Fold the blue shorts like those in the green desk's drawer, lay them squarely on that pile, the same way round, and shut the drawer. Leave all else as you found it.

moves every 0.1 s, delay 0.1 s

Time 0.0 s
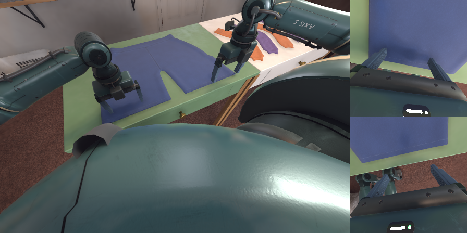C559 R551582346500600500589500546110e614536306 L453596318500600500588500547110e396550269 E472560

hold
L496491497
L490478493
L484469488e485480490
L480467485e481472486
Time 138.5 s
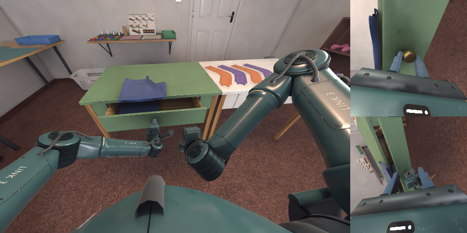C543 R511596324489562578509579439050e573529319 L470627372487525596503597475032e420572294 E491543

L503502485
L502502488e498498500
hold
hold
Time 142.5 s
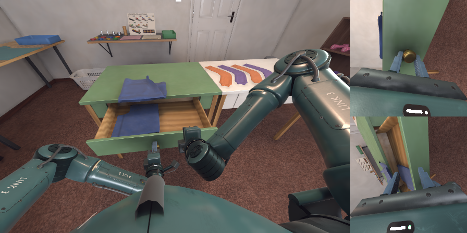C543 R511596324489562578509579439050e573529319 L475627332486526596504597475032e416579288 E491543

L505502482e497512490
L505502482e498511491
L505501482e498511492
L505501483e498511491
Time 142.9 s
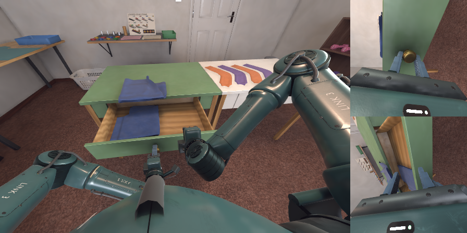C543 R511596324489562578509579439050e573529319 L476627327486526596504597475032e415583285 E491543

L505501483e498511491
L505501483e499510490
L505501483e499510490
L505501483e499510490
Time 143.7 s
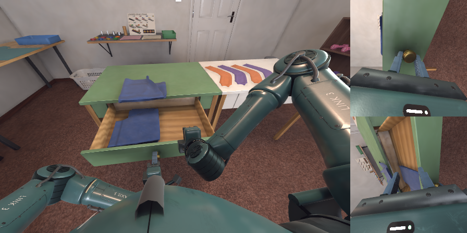C543 R511596324489562578509579439050e573529319 L477627318486526596504597475032e414590278 E491543

L505501484e500509490
L505501487e500507493
hold
hold
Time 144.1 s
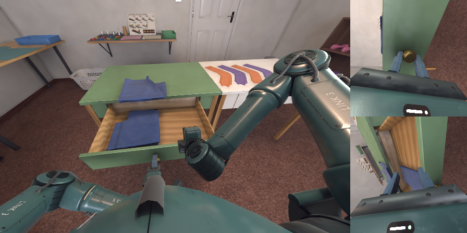C543 R511596324489562578509579439050e573529319 L478627315486526596504597475032e414593275 E491543

hold
L504501493
L504501491e499505494
L505501490e499508491
L505501490e499508490
L505502490e499507490
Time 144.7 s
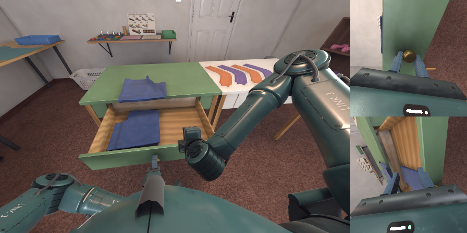C543 R511596324489562578509579439050e573529319 L478627314486526596504597475032e413595273 E491543

L505502490e499507490
L505502490498502499500e499508490
L506502490e499508490
L506502490e500507490
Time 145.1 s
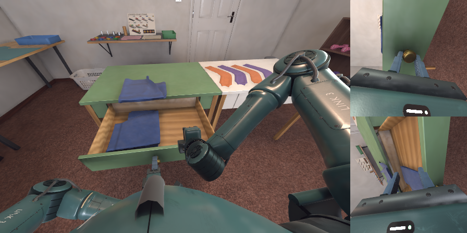C543 R511596324489562578509579439050e573529319 L478627313486526596504597474032e413597270 E491543

L506502490499502500500e500507490
L506502489e500507490
L506502489e500507490
L506502490e500507489
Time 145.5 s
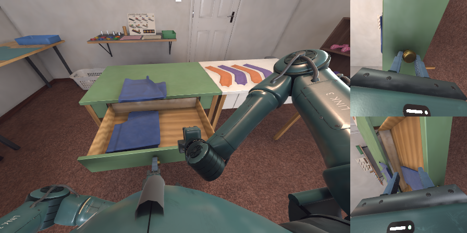C543 R511596324489562578509579439050e573529319 L478627311486526596504597474032e412599266 E491543

L506502490e500507489
L506502490e501506491
hold
hold
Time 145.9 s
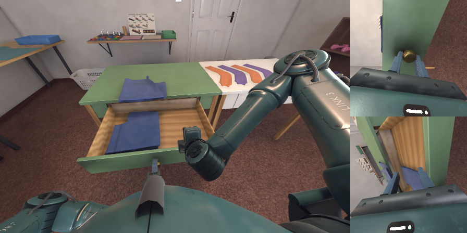C543 R511596324489562578509579439050e573529319 L478627310486526596504597474032e412601263 E491543

L506502493
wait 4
L500500500500500500500
hold
hold
hold
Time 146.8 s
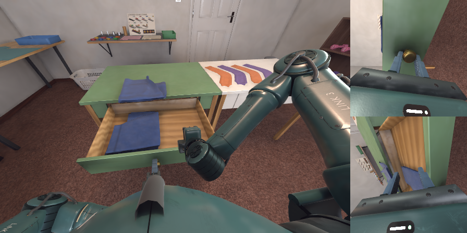C543 R511596324489562578509579439050e573529319 L478627310486526596504597474032e412602262 E491543

L501500500500500500514
hold
L500500500
hold
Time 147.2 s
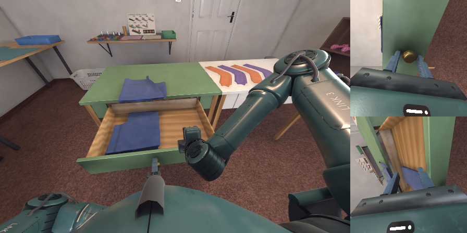C543 R511596324489562578509579439050e573529319 L479627310486526596504597474046e412602262 E491543

hold
hold
R503500503 L491501494497502499500
R505500505 L483502490494503499500
R506499507 L479502490493502499500
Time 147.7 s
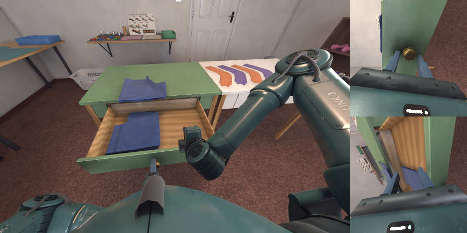C543 R512596325489562578509579439050e573529318 L476628308488529595504596471046e410601262 E491543

R507499507 L481501493493501499496
R507499508 L486500494490501499500
R505499508 L492499495488500499492e489491501
R503499509 L495497495486500499500e493492504
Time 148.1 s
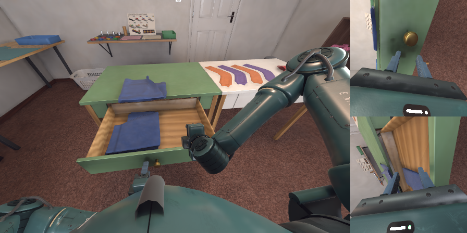C543 R514596328489562578509579439050e578528317 L469628305490541591505591459038e400597258 E491543

R501499509 L496495495485500498495
R500498510 L497493495484500498500
R499497510501500500500 L498491495483500498494
R498498511 L499488495482500498500
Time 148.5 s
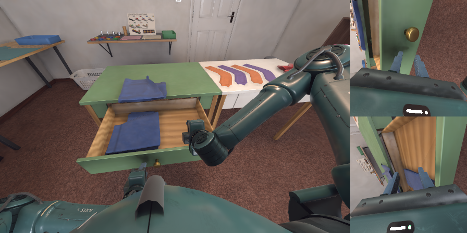C543 R515595332489562578509579439050e581527316 L468625303491560579507580440027e397594260 E491543

R497498512501500500500 L499486495482500498500
R497497513501500501500 L500480496482500498500
R497497513 L500474498482500498500
R497497513501500500500 L500468500482500498500
